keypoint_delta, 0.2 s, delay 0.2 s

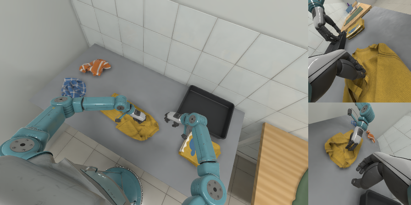R 159 799 295, 0 100 0, -75 0 67, 27, tips 15 26 124, 21 68 125, 4 68 125. L -31 884 329, 0 100 0, -99 0 16, 0, tips 12 -40 125, 22 -48 125, 4 -49 125. Base. Camera 1692, 6 88 47, 100 -7 0

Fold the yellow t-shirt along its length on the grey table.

R500500500503500497497500503t500500500i500500500m500500500 L510467506499501503499501503t508459478i496525486m501512493 B500500500
